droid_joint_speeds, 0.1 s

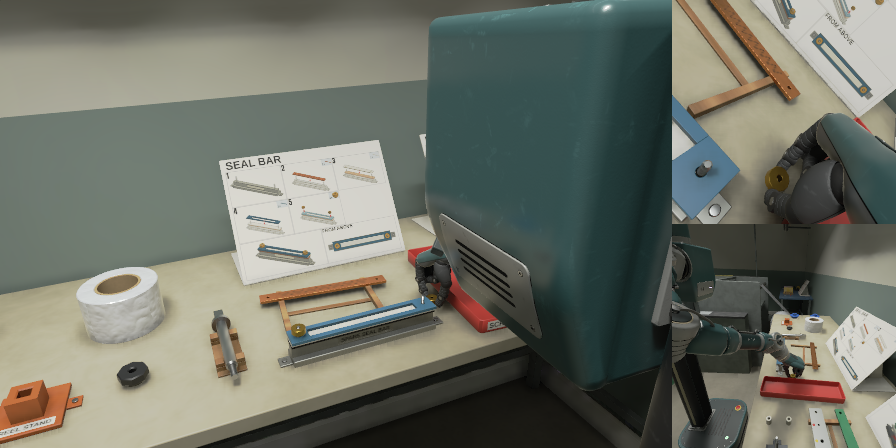R joints 61 50 -96 100 30 -40 60, 530 -136 16, -1 2 -100, 95 32 0, 11, tips 16 27 124, 15 63 126, 7 45 63, -10 43 56, -22 41 51. Torso joints 765. Camera -214 289 526, 89 -27 -37, -31 -95 -5

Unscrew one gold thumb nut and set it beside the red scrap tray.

[0.00, 0.00, 0.00, 0.00, 0.00, 0.00, 0.00, 1.00, 0.000, 0.000, 0.000, 0.001, -0.010, -0.010, 0.000, 0.000, 0.000, 0.000, 0.000, 0.000, 0.000, 0.000, 0.000, 0.000]
